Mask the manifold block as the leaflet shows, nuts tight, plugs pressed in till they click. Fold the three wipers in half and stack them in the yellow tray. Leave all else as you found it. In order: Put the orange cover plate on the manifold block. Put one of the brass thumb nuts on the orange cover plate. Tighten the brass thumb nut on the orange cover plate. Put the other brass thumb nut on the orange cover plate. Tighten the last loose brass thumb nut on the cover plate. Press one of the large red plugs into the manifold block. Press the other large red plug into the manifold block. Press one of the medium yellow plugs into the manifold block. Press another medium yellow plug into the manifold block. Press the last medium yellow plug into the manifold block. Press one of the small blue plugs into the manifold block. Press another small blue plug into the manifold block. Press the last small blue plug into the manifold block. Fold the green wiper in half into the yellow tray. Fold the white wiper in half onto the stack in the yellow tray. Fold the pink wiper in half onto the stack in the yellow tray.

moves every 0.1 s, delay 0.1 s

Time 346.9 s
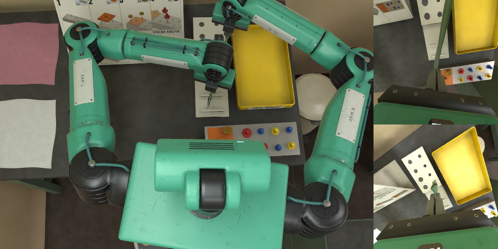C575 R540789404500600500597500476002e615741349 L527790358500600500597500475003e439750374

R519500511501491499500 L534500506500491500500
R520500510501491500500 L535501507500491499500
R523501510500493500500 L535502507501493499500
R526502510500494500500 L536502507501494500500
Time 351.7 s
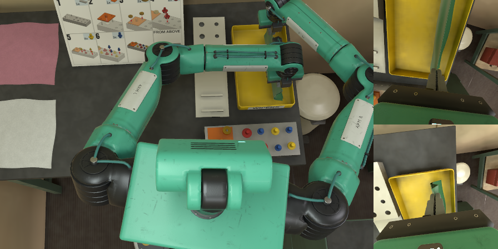C575 R579821420510600501599490509002e623750343 L582822372510599501599490509003e484763365

R486509498501500496500 L487510498500500496500
R487509499501500496500 L488509498500500496500e482506503
R488508499501500496500 L488509498500500496500
R488508498501500496500 L488509499499500496500
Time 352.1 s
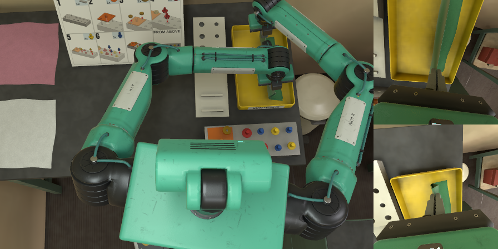C575 R574825420516599502598484509002e618752345 L577826372516599501598484509003e476766366

R487509498501500496500 L488509498499500496500
R487509498500500496500 L488509498500500496500
R487508498500500496500 L488509499500500496500
R488508498501500496500 L488509498500500496500
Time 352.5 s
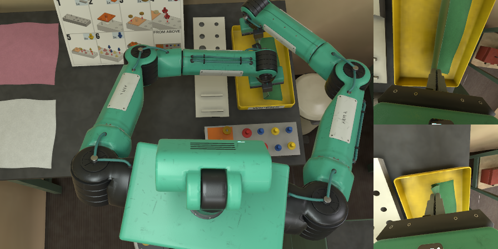C575 R568830420522598502597478509002e612754347 L572831372522598501597478509003e468771366

R488509498501500496500 L488509499500500496500
R488509498500500496500 L488509499500500496500
R488509498500500496500 L488509498500500496500
R489509498501500496500 L488509499500500496500
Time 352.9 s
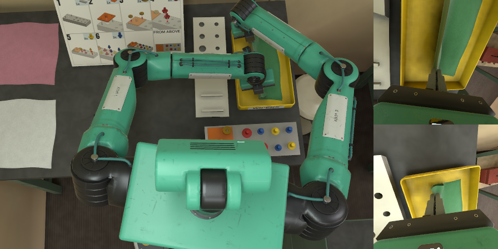C575 R563834419528596502596472509002e605756349 L567835371528596501596472509003e460774365

R490507498501500497500 L490508499500500496500
R491505499500500497500 L491507498500500497500
R494504499 L494504499501500498500
R496502498 L496502499
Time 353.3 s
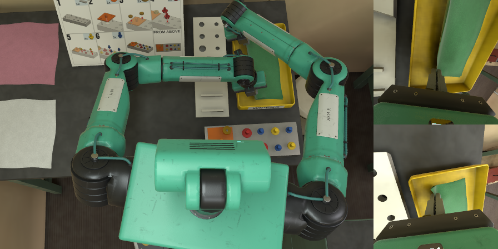C575 R560837419532595502594468509002e600757350 L563838371532595501594468509003e454777363

R498500499501499499500
hold
R500499499500500500500
hold
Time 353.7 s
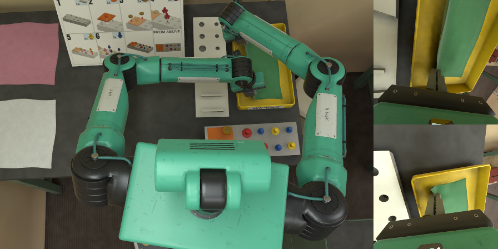C575 R559838419532595503594468509002e599758350 L563839371533595501594467509003e453777363

R500499499500500500520 L499500499500500500519
hold
L500499499
hold
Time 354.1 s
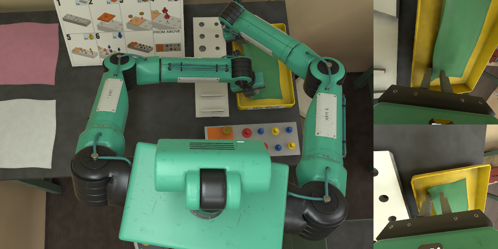C575 R559838419532595503594468509022e599758350 L563839371533595501594467509022e453777363

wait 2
L499499499
R498498498 L498498499
R496497498 L497497499
R495495499 L495496499
R495493499 L494494499
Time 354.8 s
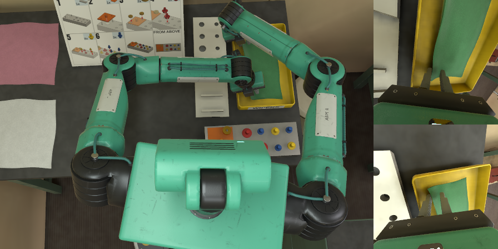C575 R558837419532595503594468509022e599757350 L562838371533595501594467509022e452777363

R494491498 L494492499e494494503
R494489498 L494489499
R494486498 L494486499
R494484498e497498502 L494483498
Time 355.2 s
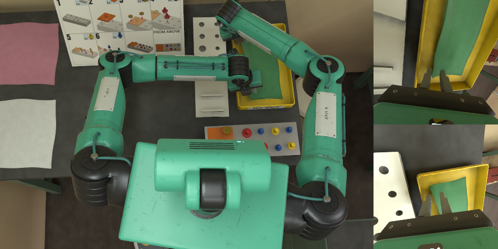C575 R556833419532595503594468509022e598755351 L559834371533595501594467509022e449775365

R494481498 L493481499
R493479498 L493479499
R493478499 L493479499
R494480498 L493480499
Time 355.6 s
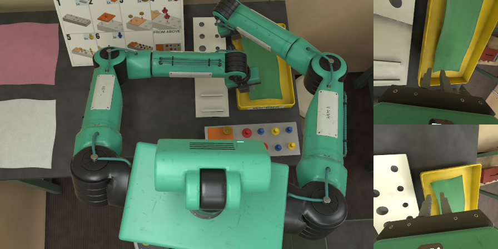C575 R553825419532595503594468509022e598752352 L557826371533594501594467509022e446771366

R495483498 L494484498
R496487499 L496488498e496493503
R497493499 L498493499e498495502
Le500498501
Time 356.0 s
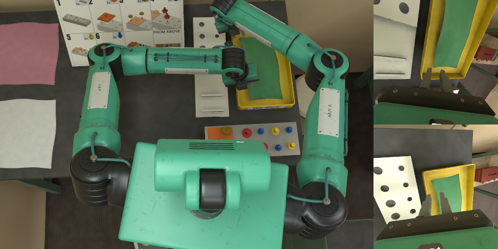C575 R551819418532595503594468509022e598749353 L554820371533594502594467509022e444768368

hold
hold
R499495499500502501528 L496496498500501501528
R498490498500504502500 L492491498501503502500
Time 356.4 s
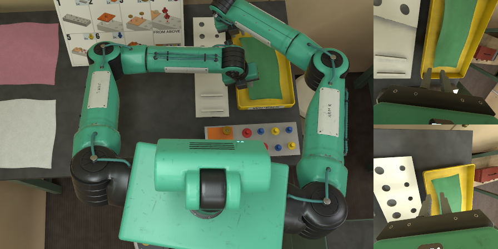C575 R551818418532595502594468508036e598749353 L554819371532595501594468508034e444768368

R496484496500506503500 L485484497501506503500
R494480494500508505500 L479480494500509505500
R497484493501511505500 L479485494501511505500
R503491492501514504500 L481494494502513504500
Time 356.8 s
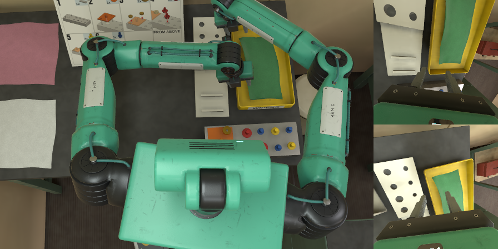C575 R549811417526597499596474496050e601747353 L546813369527596499596473496050e439763370

R505495491501515504500 L482498493502515504500
R505495490502514504500 L481498494502515504500
R504496488502514504500 L480497494502514504500e489489502
R504496486502514504500 L480497494502514504500e489489502
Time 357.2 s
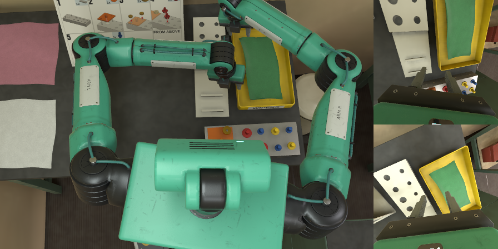C575 R551809413520598497595480474050e607748350 L538812367521598497594479474050e434759370

R503496485502514504500 L480498493502515504500e489491501
R503496485502515504500 L481498494502514504500
R502497485502515503500 L481497496502514504500
R502497485502514503500 L481497496502514504500
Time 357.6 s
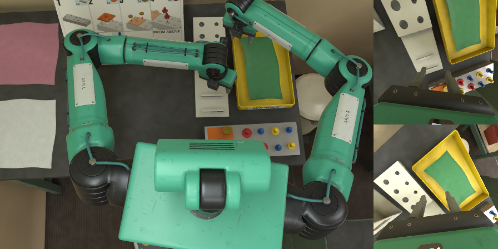C575 R552808407514599497587486453050e614751347 L529811365514599496587486453050e429755371

R502497484501514504500 L482497497502514503500
R502497483501514504500 L483497498502515503500
R501497483502514504500 L483496498502515504500
R500497482502515504500e512511490 L482496498502514504500
